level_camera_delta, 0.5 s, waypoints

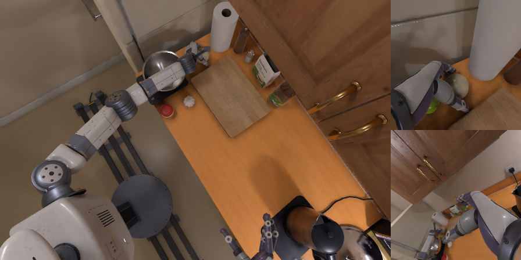R 141 616 -136, -28 21 94, 96 -4 29, 96, tips 15 -12 123, 21 106 124, 4 106 125, -13 107 122, -28 104 102. L 56 1066 580, 52 84 16, 37 -5 -93, 96, tips 15 9 124, 21 -102 125, 4 -103 125, -12 -103 122, -27 -99 105. Camera 2018, 2 98 18, 100 -2 0

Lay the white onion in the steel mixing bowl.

R499500500 L501507501500500500492t500492501i500505500m500504500r500505500l500506503
